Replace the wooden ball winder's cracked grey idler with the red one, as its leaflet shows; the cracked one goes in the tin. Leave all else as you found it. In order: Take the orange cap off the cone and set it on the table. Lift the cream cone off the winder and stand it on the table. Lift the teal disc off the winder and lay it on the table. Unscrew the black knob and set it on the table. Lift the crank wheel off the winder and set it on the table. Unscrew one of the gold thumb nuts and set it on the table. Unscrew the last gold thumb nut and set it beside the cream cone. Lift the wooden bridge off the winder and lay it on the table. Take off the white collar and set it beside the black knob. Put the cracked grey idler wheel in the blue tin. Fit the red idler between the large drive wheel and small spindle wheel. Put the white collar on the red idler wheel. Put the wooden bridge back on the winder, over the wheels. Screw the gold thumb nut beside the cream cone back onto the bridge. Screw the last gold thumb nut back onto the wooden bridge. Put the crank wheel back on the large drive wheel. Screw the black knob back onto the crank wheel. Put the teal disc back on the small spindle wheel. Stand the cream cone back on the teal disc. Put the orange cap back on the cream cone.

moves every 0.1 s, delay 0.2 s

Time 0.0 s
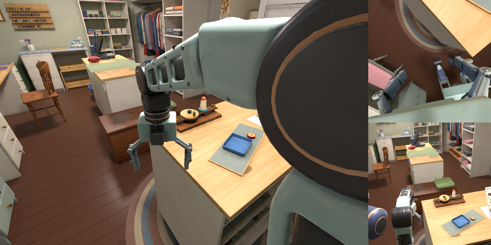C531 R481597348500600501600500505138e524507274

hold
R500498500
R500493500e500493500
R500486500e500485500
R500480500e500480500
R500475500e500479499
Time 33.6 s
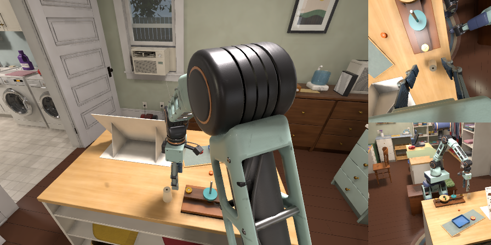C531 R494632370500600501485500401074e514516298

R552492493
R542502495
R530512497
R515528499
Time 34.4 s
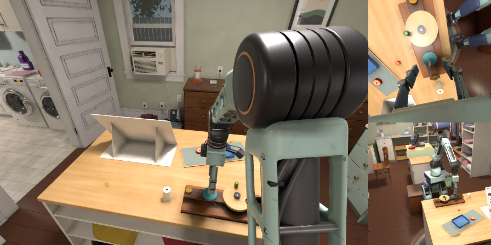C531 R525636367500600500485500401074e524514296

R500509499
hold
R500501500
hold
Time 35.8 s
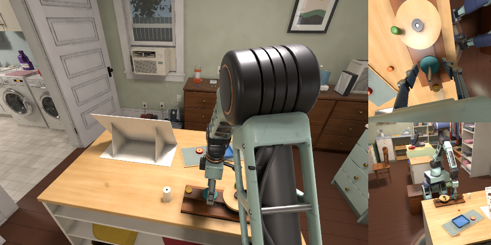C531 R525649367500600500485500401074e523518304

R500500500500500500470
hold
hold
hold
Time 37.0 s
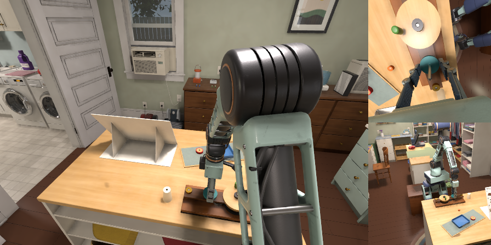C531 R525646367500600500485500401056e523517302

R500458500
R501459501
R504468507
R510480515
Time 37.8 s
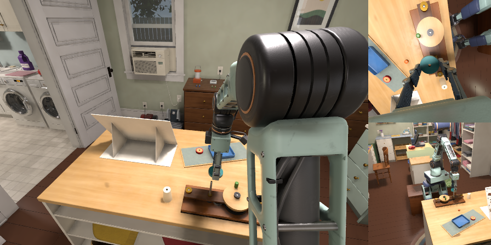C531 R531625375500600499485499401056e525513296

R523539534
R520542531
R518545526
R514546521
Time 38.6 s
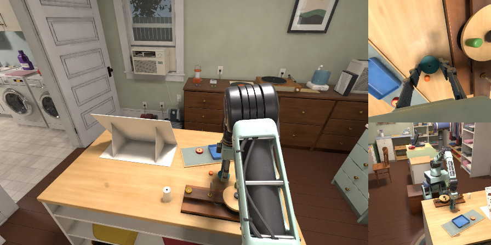C531 R547660399499600499484499401056e531539330

R499506500
R499504500
R500502500
R500502500500500499517
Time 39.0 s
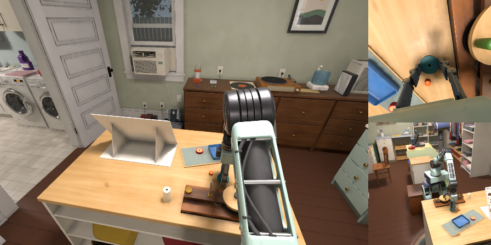C531 R546664399499600500484500401056e531541331

hold
R500501500500500500500
hold
hold
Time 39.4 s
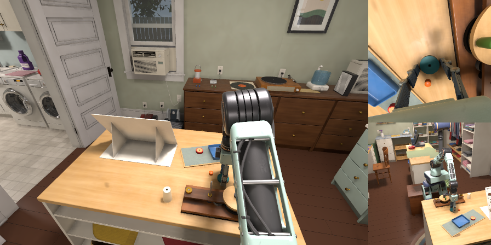C531 R546664399500600500484500401073e530541332

hold
R500493500
R500485500
R500475500
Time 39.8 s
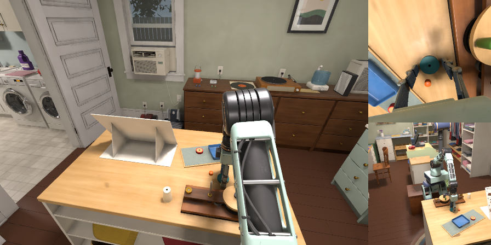C531 R547663399500600500484500401074e530540331

R500466499500500500460
R500457495500502500500
R501455488500504500500
R504458476500507500500
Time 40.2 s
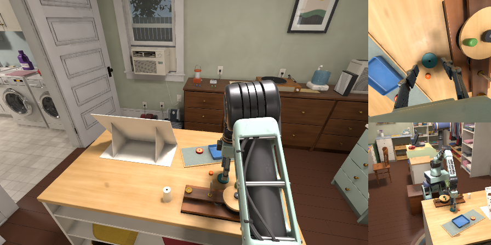C531 R547651399500600500484500401068e530536327

R505466465499510500500e503471465
R505476457499513500500e503472463
R506487453499515500500e500476463
R506498451499516501500
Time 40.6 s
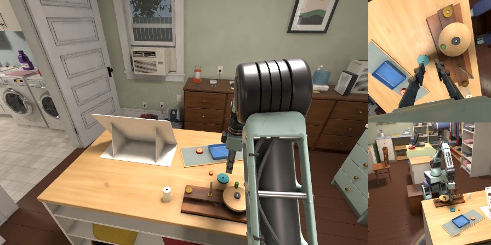C531 R548634387500600501471501404034e530523314

R506505454499514501500
R505512464499511500500
R503515477499507499500
R501514490
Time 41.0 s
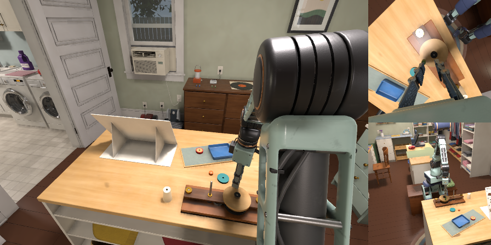C531 R551634366499600501451501413033e530514298

R500509498
R500506500
R500504500
R500502500
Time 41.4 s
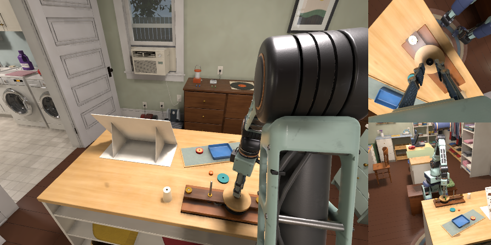C531 R552639362500600501448501415033e530514297

hold
hold
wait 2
R501506499
R501511499
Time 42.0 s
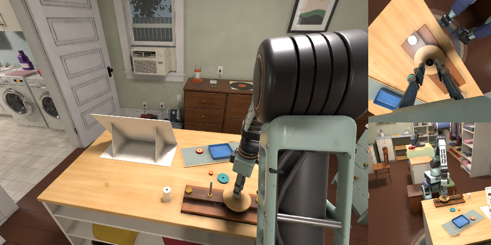C531 R552640362500600500448500415033e530514298

R501512499
R500510500
R500507500
R500505500
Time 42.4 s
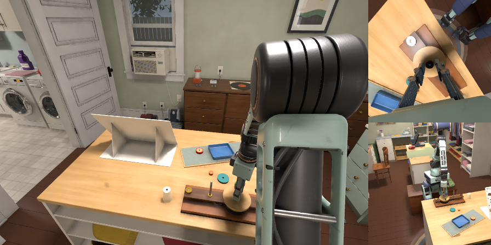C531 R552645362500600500448500415033e530516301

R500503500
R500502500
hold
R500501500500500500479
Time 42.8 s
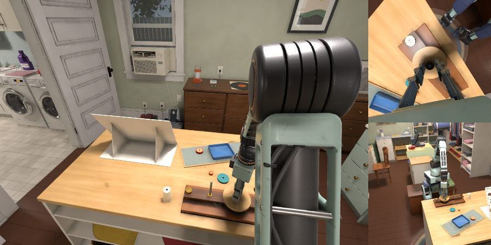C531 R552647362500600500448500415033e530516302

R500500500
hold
hold
hold
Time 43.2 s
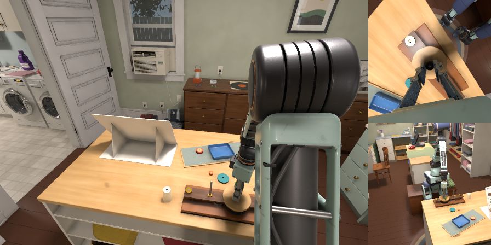C531 R552647362500600500448500415023e530516302

hold
hold
hold
R500499500500495500500
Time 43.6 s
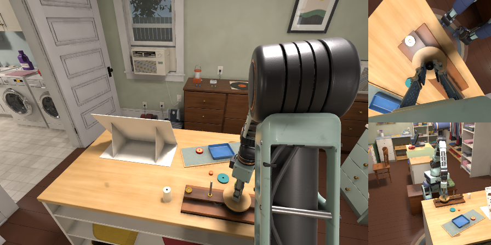C531 R552647362500600500448500415023e530516302

R500499500500486500500
R500500500500466500500
R500500500500449501500
R500500500500443501500
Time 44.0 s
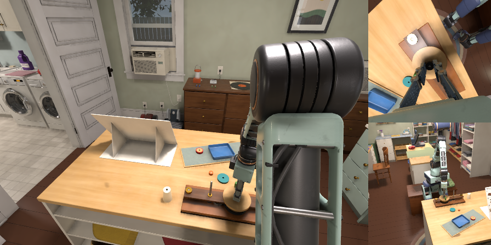C531 R552647362500600500462500408023e531516302

R499500500500441501500
R499500499500441501500
R499500499500441501500
R499500499500441501500
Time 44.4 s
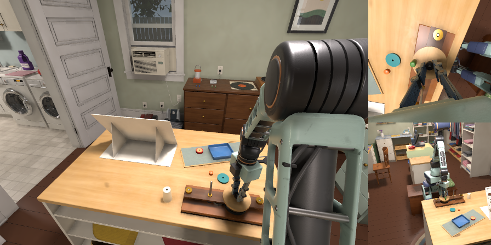C531 R552647362500600500555500417023e537516301

R499500499500443501500
R499500499500442501500
R499500499500442501500
R499499499500442501500
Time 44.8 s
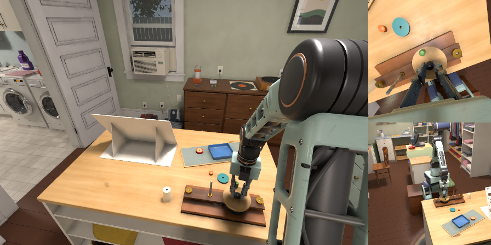C531 R552647362500600500598500480023e541516300

R499499499500441501500
R499499499500442501500
R499499499500442501500
R500499499500441501500
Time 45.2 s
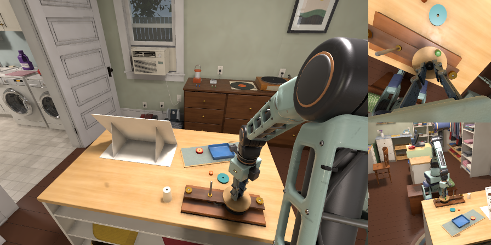C531 R552647362501600501570499571023e547516299

R500499499500442501500
R499499499500442501500
R499499500500442501500
R499499500500442501500
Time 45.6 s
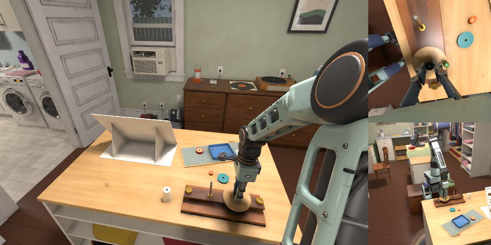C531 R552647362500600500499500600023e551516298

R499499500500445501500
R499499500500458501500
R499499500500475501511
R499499500500489501500
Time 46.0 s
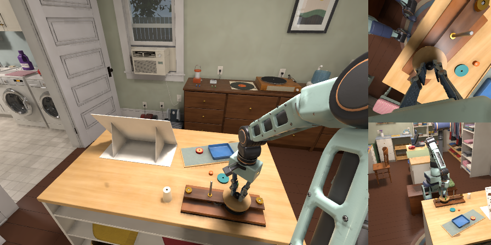C531 R552647362501600500425500566023e558518297

hold
hold
R500500500500502500500
R500501500500512500500
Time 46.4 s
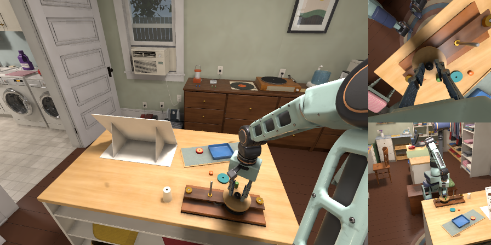C531 R552646362500600500415500553034e560518297

R500501500500524500500
R500500500500538500500
R500500500499551500500
R500500500499555500500
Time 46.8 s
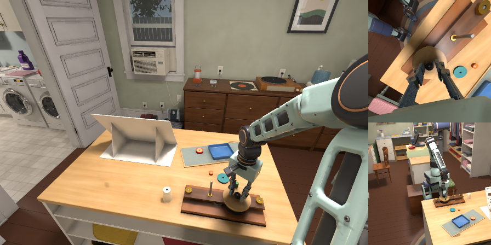C531 R552647362500600500439499579034e557518297

R501500500500556500500
R501500500500556499500
R500499500499556499500
R500500501499556500500
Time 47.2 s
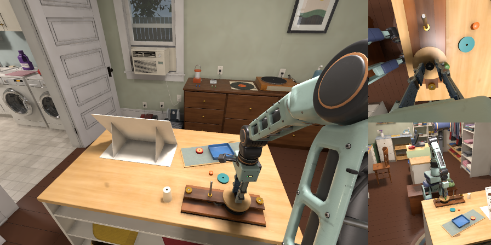C531 R552647362499600501509499600034e552517298

R500500500500556500500
R500500500500557500500
R500500500499556500500
R501500500499555500500
